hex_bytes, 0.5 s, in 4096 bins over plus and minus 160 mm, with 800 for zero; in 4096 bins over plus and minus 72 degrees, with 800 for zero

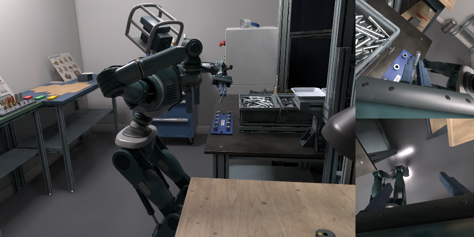R 44 312 1135, 0 100 0, -27 0 -96, 110. L 236 415 1728, -2 61 -79, -96 -24 -16, 11. Base. Camera 1410, -1 30 95, 100 4 0

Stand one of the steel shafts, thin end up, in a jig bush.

80080080080080080000050E886A358039A0994FF0800800800
